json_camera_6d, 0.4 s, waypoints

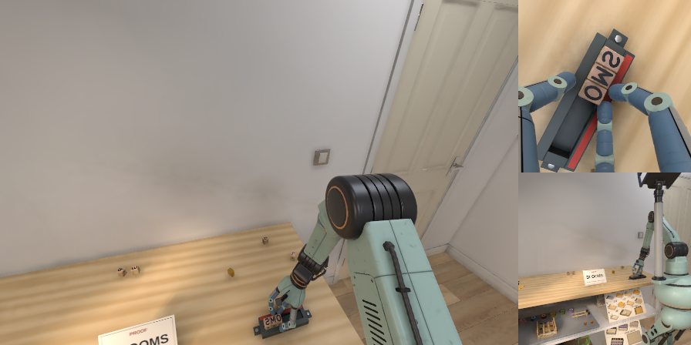R 64 486 645, -41 88 25, -28 -39 88, 31, tips 0 -43 147, 12 7 147, -12 7 146. Base. Camera 1566, 0 -89 -46
{"arm": {"position": [0.064, 0.486, 0.645], "rotation": [-0.868, -0.289, -0.404, -0.281, -0.385, 0.879], "gripper": 0.031, "thumb": [0.000, -0.043, 0.147], "index": [0.012, 0.007, 0.147], "middle": [-0.012, 0.007, 0.146]}, "base": [0.000, 0.000, 0.000]}

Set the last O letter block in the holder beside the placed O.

{"arm": {"position": [0.063, 0.461, 0.645], "rotation": [-0.877, -0.300, -0.375, -0.238, -0.405, 0.883], "gripper": 0.032, "thumb": [0.000, -0.044, 0.147], "index": [0.012, 0.007, 0.147], "middle": [-0.012, 0.007, 0.147]}, "base": [0.000, 0.000, 0.000]}
